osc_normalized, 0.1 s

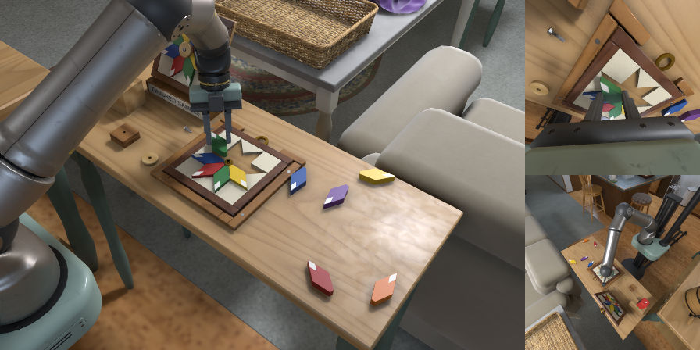R 555 41 54, -23 -23 -94, 71 -70 0, 33. Base. Camera -35 -566 809, 54 44 -72, 63 -78 0

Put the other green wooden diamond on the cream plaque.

[0.000, 0.000, -0.016, 0.000, 0.000, 0.000, 0.58, 0.000, 0.000, 0.000]
